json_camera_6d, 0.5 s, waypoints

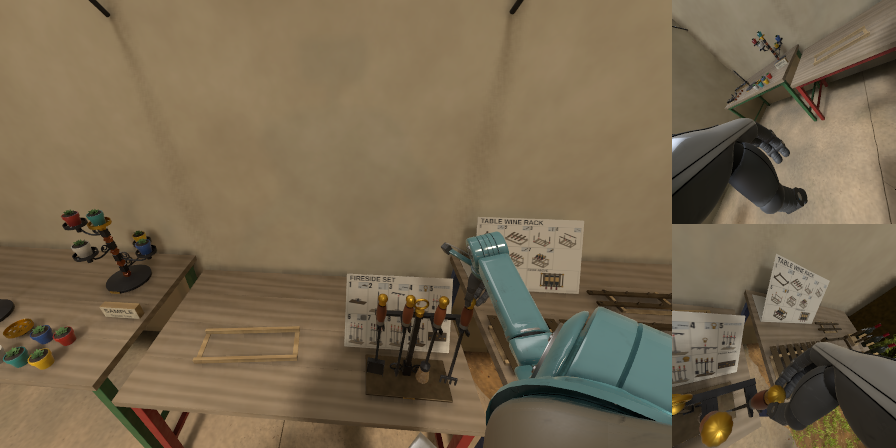R 370 207 747, -17 88 45, 84 -11 53, 19, tips 14 28 124, 21 64 125, 4 59 125. L -371 771 136, 0 84 54, 65 41 -64, 49, tips 15 -15 124, 21 -79 126, 4 -79 125. Base. Head -41 33. Camera 1656, 0 -84 -54
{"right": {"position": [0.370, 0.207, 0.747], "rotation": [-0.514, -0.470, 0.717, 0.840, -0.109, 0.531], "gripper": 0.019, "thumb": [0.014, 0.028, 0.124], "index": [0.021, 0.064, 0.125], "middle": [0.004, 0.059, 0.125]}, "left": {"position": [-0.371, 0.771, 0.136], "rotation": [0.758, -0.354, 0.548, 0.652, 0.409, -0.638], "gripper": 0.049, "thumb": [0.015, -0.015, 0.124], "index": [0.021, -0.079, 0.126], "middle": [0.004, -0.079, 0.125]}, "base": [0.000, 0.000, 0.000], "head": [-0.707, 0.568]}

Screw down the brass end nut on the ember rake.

{"right": {"position": [0.371, 0.208, 0.745], "rotation": [0.568, -0.444, 0.693, 0.808, 0.462, -0.366], "gripper": 0.004, "thumb": [0.017, 0.040, 0.121], "index": [0.020, 0.056, 0.123], "middle": [0.004, 0.058, 0.124]}, "left": {"position": [-0.372, 0.771, 0.136], "rotation": [0.758, -0.354, 0.547, 0.652, 0.409, -0.638], "gripper": 0.049, "thumb": [0.015, -0.014, 0.124], "index": [0.021, -0.079, 0.126], "middle": [0.004, -0.079, 0.125]}, "base": [0.000, 0.000, 0.000], "head": [-0.706, 0.568]}
